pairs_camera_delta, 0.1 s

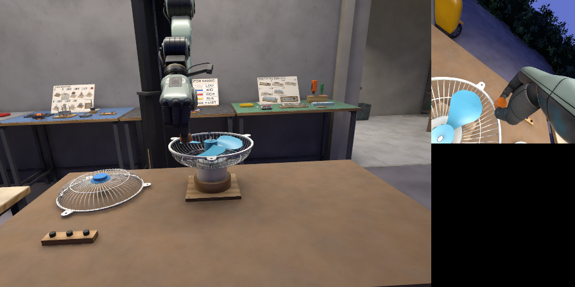R -84 -23 691, 3 96 27, 5 27 -96, 12, tips 19 34 149, 21 75 151, 8 54 76, -14 52 68. Base. Camera 390, -4 -96 -29

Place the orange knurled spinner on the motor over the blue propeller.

position x=+30 y=-17 z=+42 rotation rx=+0.9 ry=-5.2 rz=-1.9 grip=-12 thumb thumb_x=+4 thumb_y=+16 thumb_z=-4 index index_x=+2 index_y=-15 index_z=-4 middle middle_x=+0 middle_y=+0 middle_z=+0 ring ring_x=+0 ring_y=-1 ring_z=+0 | base forward=+0 left=+0 turn_left=+0.0
